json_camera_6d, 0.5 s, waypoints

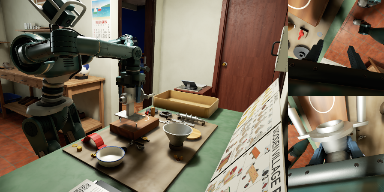R -54 11 906, -3 96 26, 81 18 -55, 52. L -107 6 1147, -3 96 27, -95 -11 28, 62. Base. Camera 450, 3 -96 -27
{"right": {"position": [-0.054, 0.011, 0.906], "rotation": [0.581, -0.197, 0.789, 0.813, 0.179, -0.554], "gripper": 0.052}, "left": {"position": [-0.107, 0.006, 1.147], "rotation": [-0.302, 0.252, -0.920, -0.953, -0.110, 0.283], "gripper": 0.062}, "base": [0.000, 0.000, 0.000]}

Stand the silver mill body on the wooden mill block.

{"right": {"position": [-0.062, 0.012, 0.939], "rotation": [0.589, -0.196, 0.784, 0.808, 0.180, -0.561], "gripper": 0.042}, "left": {"position": [-0.108, 0.006, 1.147], "rotation": [-0.300, 0.251, -0.920, -0.953, -0.107, 0.282], "gripper": 0.063}, "base": [0.000, 0.000, 0.000]}
